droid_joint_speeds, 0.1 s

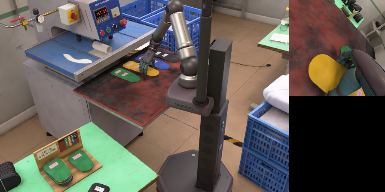R joints 44 43 4 97 34 64 -145, 430 -188 163, 7 1 -100, 14 99 2, 89, tips 15 -9 124, 21 95 125, 4 95 125, -13 93 122, -28 89 109. Torso joints 722. Base. Camera -477 1481 1296, 41 -71 -58, -88 -47 -5

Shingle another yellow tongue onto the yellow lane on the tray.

[-0.01, 0.00, -0.01, 0.00, 0.01, 0.00, -0.01, 0.23, 0.000, 0.000, 0.000, 0.000, 0.000, 0.000, 0.000, 0.000, 0.000, 0.000, 0.000, 0.000, 0.000, 0.000, 0.000, 0.000, 0.000, 0.000, 0.00]
